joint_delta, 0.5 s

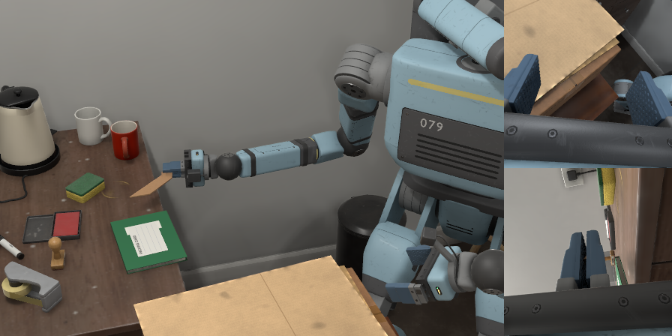R joints -35 12 46 113 -48 -20 -11, 250 -763 53, 58 -81 0, 0 0 -100, 3. L joints 54 28 -45 101 -80 67 -32, 589 45 277, -4 -89 -45, -99 0 10, 94. Torso joints 271. Camera 1670 349 1226, -72 -42 -55, -50 86 -1

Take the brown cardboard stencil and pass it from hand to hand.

R408543437584545646509497 L571435395541368516663500
